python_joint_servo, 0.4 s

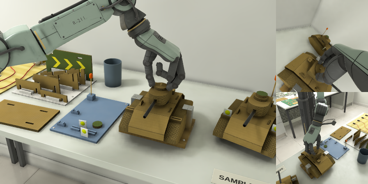R joints 61 30 81 -21 -82 37, 354 -624 999, 3 1 -100, -19 -98 -1, 33, tips 19 27 149, 31 79 151, 8 80 150, -13 50 74. Torso joints 759. Camera -388 -559 1354, 88 1 -47, 2 -100 2
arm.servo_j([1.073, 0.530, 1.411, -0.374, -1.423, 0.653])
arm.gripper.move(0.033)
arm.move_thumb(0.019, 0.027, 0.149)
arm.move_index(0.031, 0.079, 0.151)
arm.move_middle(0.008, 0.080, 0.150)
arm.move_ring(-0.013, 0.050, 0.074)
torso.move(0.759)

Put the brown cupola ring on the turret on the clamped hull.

arm.servo_j([1.073, 0.531, 1.406, -0.374, -1.421, 0.654])
arm.gripper.move(0.038)
arm.move_thumb(0.019, 0.025, 0.149)
arm.move_index(0.031, 0.081, 0.150)
arm.move_middle(0.008, 0.082, 0.150)
arm.move_ring(-0.013, 0.049, 0.075)
